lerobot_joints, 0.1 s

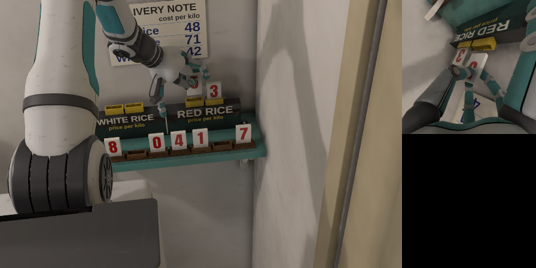R joints 7 44 99 102 -35 -127, 686 -221 168, 32 -61 -73, 95 20 25, 18, tips 0 0 143, 111 -36 130, 15 20 149, -15 21 150, -37 -12 146. Torso joints 860. Camera -471 -157 898, 79 -5 -62, -10 -99 -5
{"j1.pos": 7.1, "j2.pos": 44.5, "j3.pos": 98.7, "j4.pos": 101.9, "j5.pos": -35.2, "j6.pos": -126.7, "grip.pos": 11, "thumb_x.pos": 0.0, "thumb_y.pos": 0.0, "thumb_z.pos": 143.0, "index_x.pos": 111.1, "index_y.pos": -35.9, "index_z.pos": 129.6, "middle_x.pos": 14.7, "middle_y.pos": 20.3, "middle_z.pos": 149.3, "ring_x.pos": -15.0, "ring_y.pos": 20.8, "ring_z.pos": 149.9, "little_x.pos": -37.1, "little_y.pos": -12.0, "little_z.pos": 146.4, "t1.pos": 860.2}

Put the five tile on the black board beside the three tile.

{"j1.pos": 6.0, "j2.pos": 46.7, "j3.pos": 95.6, "j4.pos": 107.1, "j5.pos": -39.1, "j6.pos": -129.8, "grip.pos": 2, "thumb_x.pos": 0.0, "thumb_y.pos": 4.3, "thumb_z.pos": 140.3, "index_x.pos": 111.2, "index_y.pos": -36.3, "index_z.pos": 129.7, "middle_x.pos": 10.5, "middle_y.pos": 12.4, "middle_z.pos": 145.8, "ring_x.pos": -11.7, "ring_y.pos": 13.5, "ring_z.pos": 146.7, "little_x.pos": -37.2, "little_y.pos": -12.5, "little_z.pos": 146.2, "t1.pos": 860.2}
